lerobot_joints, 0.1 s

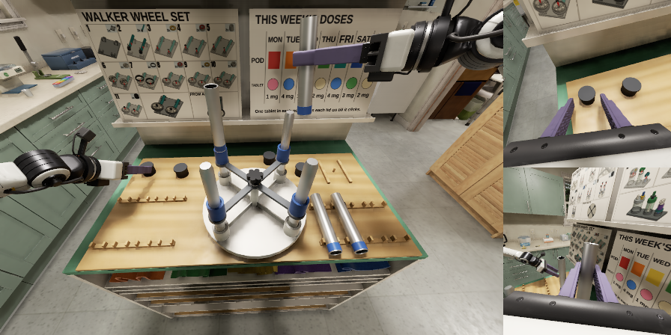R joints 94 66 -74 107 -59 31 -17, 561 -128 404, 56 80 -19, 80 -59 -10, 31. L joints 88 71 -105 101 -123 33 41, 608 366 66, 71 -12 -70, -16 -99 0, 64. Torso joints 380. Base. Head -3 44. Camera 152 -4 493, 72 -3 -69, -5 -100 0
{"right_j1.pos": 93.8, "right_j2.pos": 65.8, "right_j3.pos": -74.2, "right_j4.pos": 107.5, "right_j5.pos": -59.4, "right_j6.pos": 31.2, "right_j7.pos": -16.7, "right_grip.pos": 24, "left_j1.pos": 87.5, "left_j2.pos": 70.8, "left_j3.pos": -104.9, "left_j4.pos": 101.2, "left_j5.pos": -123.4, "left_j6.pos": 32.9, "left_j7.pos": 40.5, "left_grip.pos": 50, "t1.pos": 379.9, "forward.pos": 0.0, "left.pos": 0.0, "turn_left.pos": 0.0, "pan.pos": -2.8, "tilt.pos": 43.9}

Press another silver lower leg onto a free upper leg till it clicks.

{"right_j1.pos": 83.6, "right_j2.pos": 63.8, "right_j3.pos": -66.8, "right_j4.pos": 105.9, "right_j5.pos": -49.5, "right_j6.pos": 26.7, "right_j7.pos": -34.1, "right_grip.pos": 0, "left_j1.pos": 87.6, "left_j2.pos": 70.9, "left_j3.pos": -105.0, "left_j4.pos": 101.3, "left_j5.pos": -123.4, "left_j6.pos": 32.9, "left_j7.pos": 40.5, "left_grip.pos": 50, "t1.pos": 379.9, "forward.pos": -0.1, "left.pos": 0.0, "turn_left.pos": 0.0, "pan.pos": -2.9, "tilt.pos": 43.7}
